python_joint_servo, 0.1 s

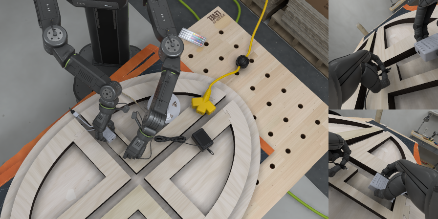R joints 86 -12 -99 46 -129 73 -66, 666 103 78, 22 26 -94, 77 -64 1, 34, tips 12 15 105, 20 62 105, 5 62 105, -9 36 47, -18 35 42. L joints 80 28 -85 43 106 -41 -23, 736 195 65, 9 -17 -98, -87 47 -16, 0, tips 15 -30 90, 17 -46 92, 6 -38 53, -9 -35 47, -18 -35 43. Torso joints 766. Camera 1195 257 1643, -39 4 -92, -5 100 6
right.servo_j([1.508, -0.206, -1.729, 0.806, -2.246, 1.271, -1.150])
right.gripper.move(0.034)
right.move_thumb(0.012, 0.015, 0.105)
right.move_index(0.020, 0.062, 0.105)
right.move_middle(0.005, 0.062, 0.105)
right.move_ring(-0.009, 0.036, 0.047)
right.move_little(-0.018, 0.035, 0.042)
left.servo_j([1.398, 0.484, -1.488, 0.747, 1.859, -0.717, -0.410])
left.gripper.move(0.000)
left.move_thumb(0.015, -0.030, 0.090)
left.move_index(0.017, -0.046, 0.092)
left.move_middle(0.006, -0.038, 0.053)
left.move_ring(-0.009, -0.035, 0.047)
left.move_little(-0.018, -0.035, 0.043)
torso.move(0.766)

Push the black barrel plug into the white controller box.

right.servo_j([1.509, -0.205, -1.729, 0.808, -2.246, 1.271, -1.150])
right.gripper.move(0.019)
right.move_thumb(0.016, 0.048, 0.093)
right.move_index(0.018, 0.045, 0.101)
right.move_middle(0.005, 0.046, 0.100)
left.servo_j([1.339, 0.528, -1.399, 0.833, 1.973, -0.665, -0.659])
left.move_thumb(0.017, -0.040, 0.085)
left.move_index(0.017, -0.036, 0.085)
left.move_little(-0.018, -0.034, 0.043)
